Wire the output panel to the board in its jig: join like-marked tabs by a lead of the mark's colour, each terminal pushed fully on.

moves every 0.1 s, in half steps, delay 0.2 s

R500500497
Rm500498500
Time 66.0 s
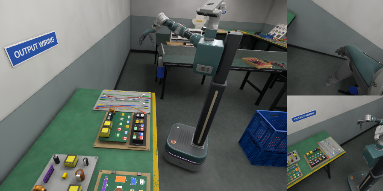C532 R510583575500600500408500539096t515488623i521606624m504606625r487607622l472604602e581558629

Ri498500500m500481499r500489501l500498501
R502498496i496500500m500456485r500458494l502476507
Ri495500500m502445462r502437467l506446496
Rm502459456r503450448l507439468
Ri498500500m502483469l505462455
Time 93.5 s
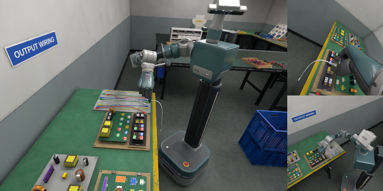C532 R508614414511599493485494401000t515535624i516556625m507545564r490542557l478541552e495597517

R394520504497500487500t502512497i502488496
R405544505498500484500t502512496i502487495
R422562504498500484500t502514495i502485494m500500499
R453580501499500486500
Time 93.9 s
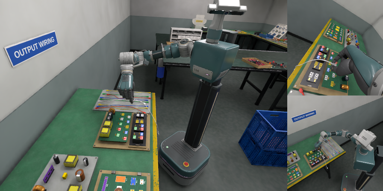C532 R485619415522597491484495401000t515536624i517556626m507545564r490543556l478541551e496597519

R480588500500500487500r500500499
R494576499500500490500
R497554500499502493500
R498528501t502510497i501490496
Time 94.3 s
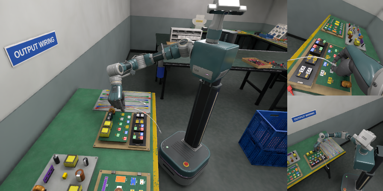C532 R478636415532594491484496401000t515536624i516556625m507545563r490543556l478541551e498604517

Rt501506498i500494498
Ri501494498m500500501r500500501l501500501
R504498499500500500500
Rm500500502r500499502
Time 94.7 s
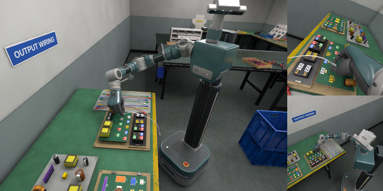C532 R478640415533594490483496402000t515535624i516557625m507545563r490543556l478541551e499606517

hold
hold
hold
hold
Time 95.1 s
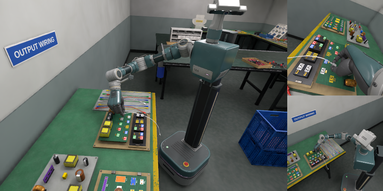C532 R478640415533594490483496402000t515535624i516557626m507545565r490542558l478541552e499606517

hold
R493518498
R484534495
R486528498
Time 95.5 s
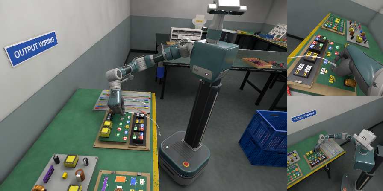C532 R477641415533594490483496402000t515535624i516557626m507545565r490542558l478541552e499607516

R493508501
R498498501499500506500
R500496500499500508500t501506499m500499501l500499501
R498496501500500510500
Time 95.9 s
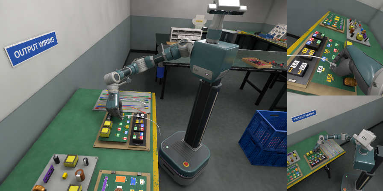C532 R475644415532594490483496401000t515535624i516557626m507545565r490542558l478541552e500608515

R497496500502500509500
R497496500503500510500
R498496501503498510500t500508498i501493498
R498496501500498510500t499509497i501492497m500501499l500501500
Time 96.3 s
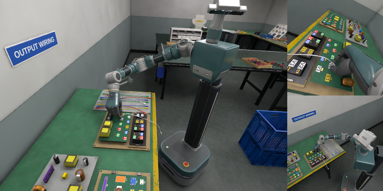C532 R474644414526596491484495401000t516535625i516556625m507544566r490542558l478540553e499607516

R498498501500500510500t499510497i501490497m500501498r500501499l500501499
R498500501500500510500t500511496i502489496r500501498
R497500500502500509500t500512496i502488496m500500498e497492502
R500502500t500513496i502487495l501500499
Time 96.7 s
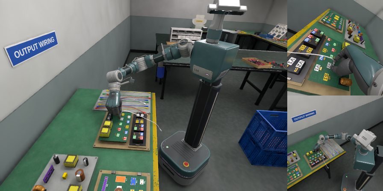C532 R473643415519598492485495401000t515536624i516556626m507545564r490543557l478541552e499606517

hold
R503502500t501512496
hold
hold
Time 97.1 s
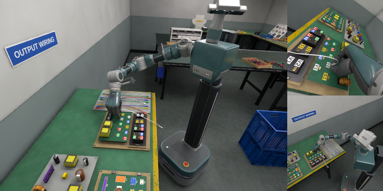C532 R472643415517598492485495401000t515536624i516556625m507545563r490543556l479541551e499605517

hold
hold
hold
hold
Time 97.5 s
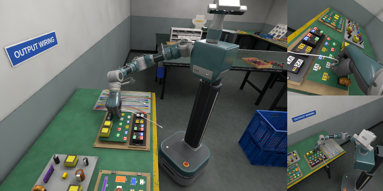C532 R472643415517598492485495401000t515536624i516556625m507545563r490543556l479541551e499605517

R506502498
R509502498t502515495i503486495
Rt502516494i503485494
R504504499
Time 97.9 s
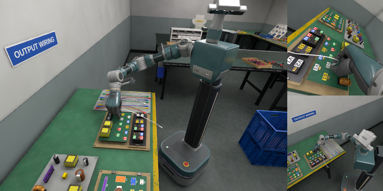C532 R473643415517598492485495401000t515536624i516556625m507545563r490543556l479541551e499605517

hold
hold
R504502499
hold
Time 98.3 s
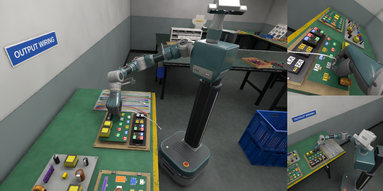C532 R473644415517598492485495401000t515536624i517556625m507545563r490543556l479541551e499605517

hold
hold
R503504500500506500500t503516494i502484493
R504508502500510500500t503517494
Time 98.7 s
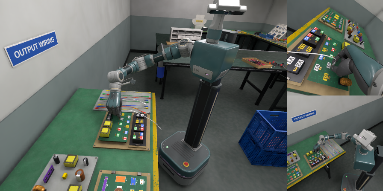C532 R473644415517598492485495401000t515536624i517556625m507545563r490543556l479541551e499605517

R504510502
R503512500500502500500i501484493
hold
R503510500
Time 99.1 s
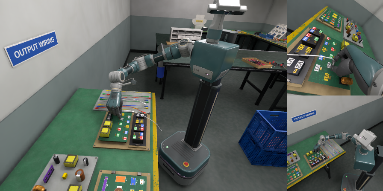C532 R473644415516598491480494402000t515536624i519555625m507545563r490543556l479541551e499606518

hold
hold
hold
R503510500500490500500
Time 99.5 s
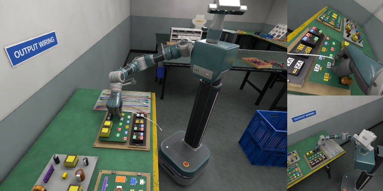C532 R473644415516598491480494402000t516536624i519555625m507545563r490543556l479541551e499606518

R500512500500482500500t504517494
R500514500503486500500
R502516499503494500500
R503514500
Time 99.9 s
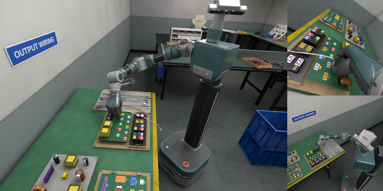C532 R473645415517598492488494401000t518536624i519555625m507545563r490543556l479541551e499606516

hold
hold
hold
R503516500
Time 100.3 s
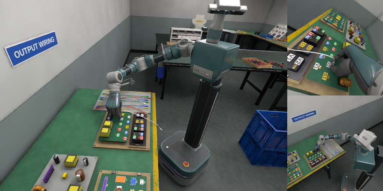C532 R472645415517598493489494401000t518536624i519555625m507545563r490543556l479541551e499606516

R501520502t502526490i502477489
R501524502t502529488i502474487
R501526502t502529487
R501526502t500529487
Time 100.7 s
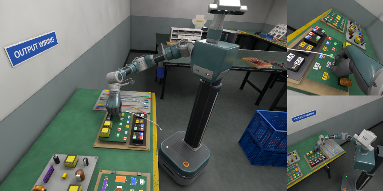C532 R472645415517598492489494401000t518536624i516555625m507545563r490543556l479541551e499606516

Ri505473486
hold
hold
hold
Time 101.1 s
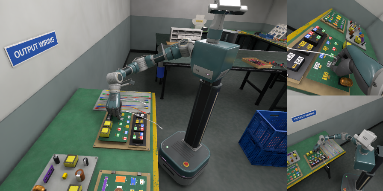C532 R472646415517598492489494401000t517536624i517555625m507545563r490543556l479541551e499607516

hold
hold
R503506500t500518494i502483493
R504494499t500503499i500497499
R504494499t500499500i500501500
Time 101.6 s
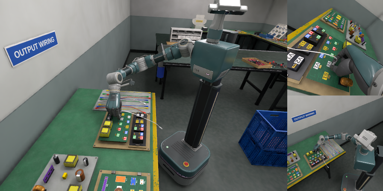C532 R472646415517598492489494401000t517536624i517555625m507545563r490543556l479541551e499606516

Rt501499500i501501500
Rt500499500i500501500
hold
Rt500500499
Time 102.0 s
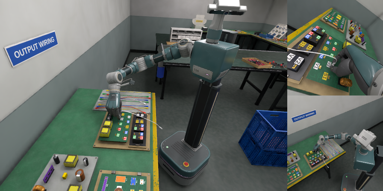C532 R473645415517598493489495401002t517534624i517558625m507545563r490543556l479541551e499606516

hold
R503496500
R504488502501504504500i501500499
R505478504502508509500
R505482504502508509500
Rm500500501
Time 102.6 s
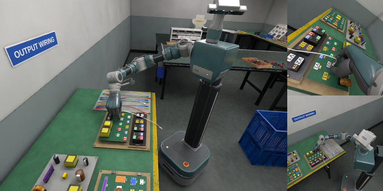C532 R473644415515599493487495401003t517534624i517558625m507545563r490543556l479541551e499605518

Rt499500501i499501501m500499504r500498502l500499502
hold
Rm500500502r500500503l500500502
Rt499500500i499501500m500501503r500500504l500500503
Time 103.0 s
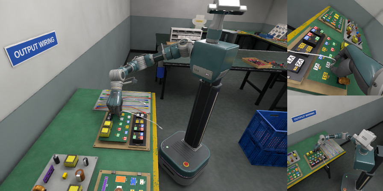C532 R473642415512599494485495401003t517533624i517559625m507544565r490542557l478541552e498605518

R503488500t499496500i499505500m499501504l500499503
R503470500t499496500l500500503
R504444499r500500502l500500502
R508420497m500500502
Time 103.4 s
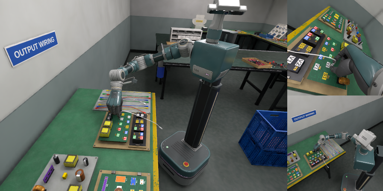C532 R473641415512599493485495401006t516532624i516562625m506544569r490541561l478540556e498604518

R529416498501498504500m500500502r500500502l500500502e486464501
R564432504503496510500m500500502r499500502
R595460512505494516500
R612486517506492518500m500499501r500500502l501499501
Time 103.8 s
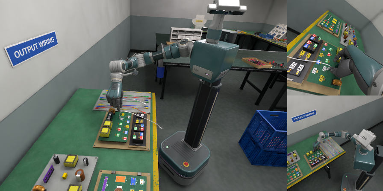C532 R477625415510599494486495401009t515530624i516564626m506545572r490541564l478540558e496597519

R617506521506492518500m500499501r500499501
R617512521506492518500r500499501
R616516519505494516500m500500501
R613526516505494516500m500500501
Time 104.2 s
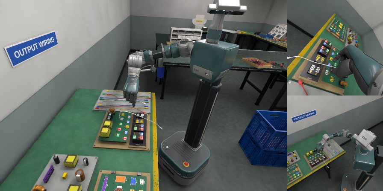C532 R499623419496600498491498400009t515530624i516564626m506544573r490541565l479539559e496598523

R608540512504494512500
R599556507503496508500
R591570503
R584578498
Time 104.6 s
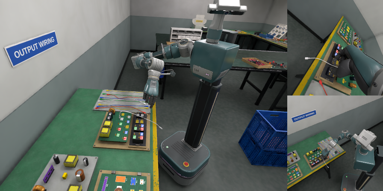C532 R522630422485599501495500400009t515530624i516564626m506544574r490540566l479539559e498605518

R564562498
R533530500
hold
hold
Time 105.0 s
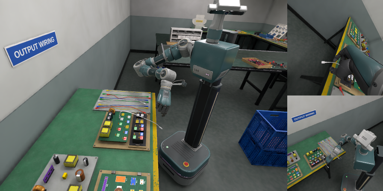C532 R537644422485599502496501400009t515530624i516564626m506544574r490540566l479539559e503614515

R502498499
R503504498494494505500
R506514501484484512500
R506522505479478519500
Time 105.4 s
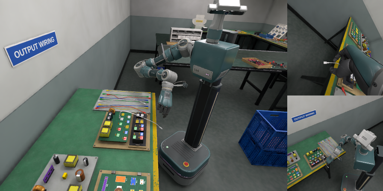C532 R537644422484599501496500400009t515530624i516564626m506544574r490540566l479539559e503614516

R506522505478476520500
R506524505478474520500
R506524505478474520500
R505524504476474518500
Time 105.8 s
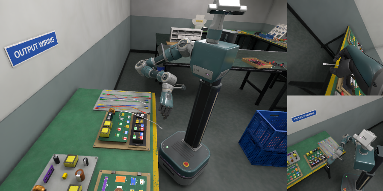C532 R537648422473595483513486402009t515530624i516564626m506544574r490540566l479539559e506615527

R504524502476476518500e514490550
R505526504476476518500
R505526504476476518500
R504526502478476520500
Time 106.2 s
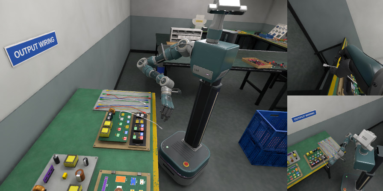C532 R537653422465586462534473410009t515530624i516564626m506544574r490540566l479539559e509614537

R500528497479478519500
R495532491484484512500
R489532483494492505500
R491522482498498501500
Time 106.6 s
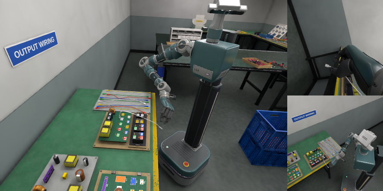C532 R537659422463573443552466422009t515530624i516564626m506544574r490540566l479539559e514616543

hold
hold
R503498500
hold
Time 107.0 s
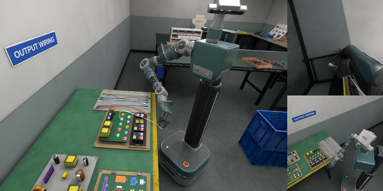C532 R535663419463572441554465423009t515530624i516564626m506544574r490540566l479539559e514618541

hold
hold
R502500499
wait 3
R497508492500500503500
R493516488499500506500
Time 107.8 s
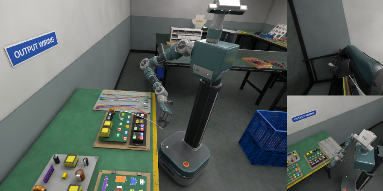C532 R535663419463572441554465423009t515530624i516564626m506544574r490540566l479539559e514618541

R495514491
R500504497
R503500500500502500500
hold
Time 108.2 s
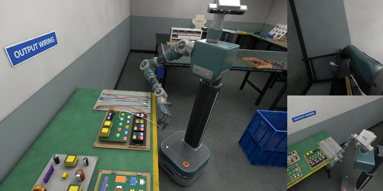C532 R534665417461571441555466424009t515530624i516564626m506544574r490540566l479539559e515619540

hold
R500502497t500503500i500497500
R499504496t499505500i500495500
Ri500494500
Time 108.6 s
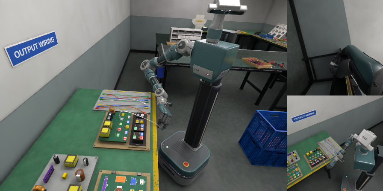C532 R534665417461571441554466423008t515530624i516564626m506544574r490540566l479539559e515620540

Rt500505500i501494500
Rt500505500i500494500
Rt500503500
Rt501504499i501495498m500500499
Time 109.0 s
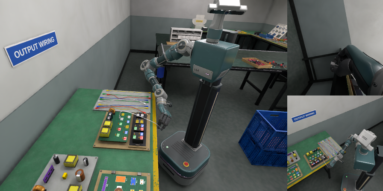C532 R534666417461571441554466423001t515535625i516558626m506544574r490540566l479539559e515620539

Rt501508497i502491496m500500497r500500497l500500498
Rt501510496i502490496l501500497
Rt501511496i502489496m500500497r500500497
Ri501490497m500500497r500500497l501501498
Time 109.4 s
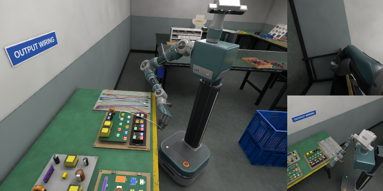C532 R534666417461571441554466423000t515537624i517556625m506544572r490540564l479539557e515620539

Rm500500497l501500498
Rt500504499i500495498m500500499r500500499l500500499
Rt500501500i501500500m500500502r500500501l500499501
Rt500499500i500501500r500500502
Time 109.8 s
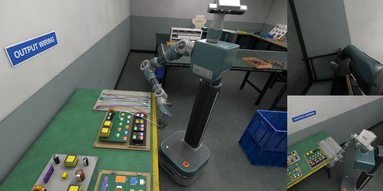C532 R534666417461571441554466423000t515539623i516555625m506544569r490540561l479540555e515620539

Rt500498500i500501500l500500501
Rt500498500i500501500
Rt500498500i500502500
Rt500495500i499506499m500500501r500500501l500500501
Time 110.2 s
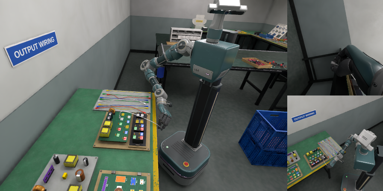C532 R534666417461571441554466423000t515536624i516558626m506544571r490540563l479539556e515620539

Rt500495500m500500502r500500502l500500502
Ri499505500
Rt500498501m500500502r500500502l501500502
Rt500498501
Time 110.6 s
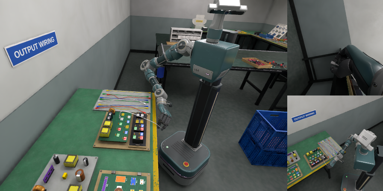C532 R534666417461571441554466423007t515531624i515563625m506544573r490540564l478539558e515620539

hold
hold
hold
hold
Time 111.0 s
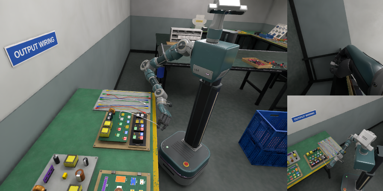C532 R534666417461571441554466423010t515529625i515564625m506544574r490540566l479539559e515620539

hold
hold
hold
R503496500501502502500
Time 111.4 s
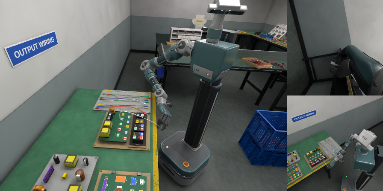C532 R534666417461571441554466423010t515529625i515564625m506544574r490540566l479539559e515620539

R506494501503504500500
hold
R504500499501502502500
R502500499
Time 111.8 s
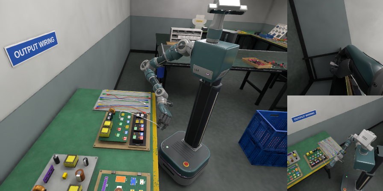C532 R534665417460572443553467422010t515529625i515564625m506544574r490540566l479539559e515620539

hold
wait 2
Rt500507500i500495500
R502502499
Rt500507500i500495500
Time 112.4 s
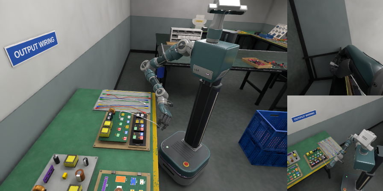C532 R534665417459571443553468421010t515529625i515564625m506544574r490540566l479539559e515620539

Rt501506500i501495500
Rt501506500i501495500
Rt501504498i501496498
Rt501508496i501492496m500500497r500501498l500500498
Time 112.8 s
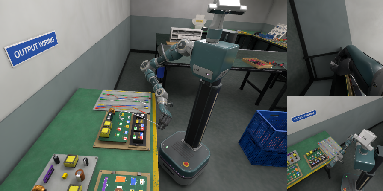C532 R534666417459571443553468421000t515536625i516559626m506544574r490540566l479539559e515620539

Rt501510496i502490496r500500497
Ri501491497m500500497r500500497l501500497
Rm500500497r500500497
R505494496500502500500t501511496i501489496m500500497r500500497l501501498
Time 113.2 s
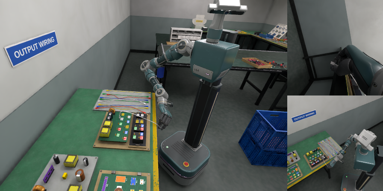C532 R534666417459571443553468421000t515537624i516558625m506544571r490540563l479539557e515620539

R513474480504514502500t501512496i502488496m500500497r500500497l500500498
R520450464510528503500m500500497r500500497l500500498
R523436457514536505500m500500497l500500498
R517432459514538505500m500500497r500501497l500501498e504538404
